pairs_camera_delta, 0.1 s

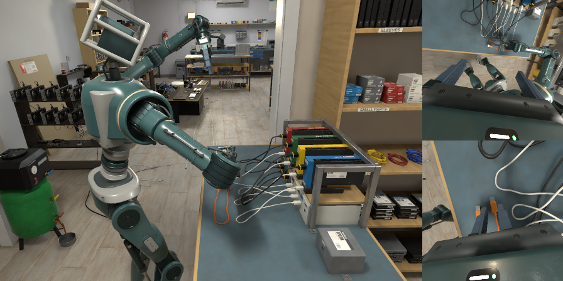R 75 178 1217, 10 60 80, 99 0 -13, 23. L -7 -326 1241, 19 98 -3, -10 -1 -99, 110. Base. Camera 1514, -3 -92 -39

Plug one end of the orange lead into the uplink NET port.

R: position x=+0 y=+0 z=+0 rotation rx=+0.0 ry=-0.5 rz=-0.2 | base forward=+0 left=+0 turn_left=+0.0
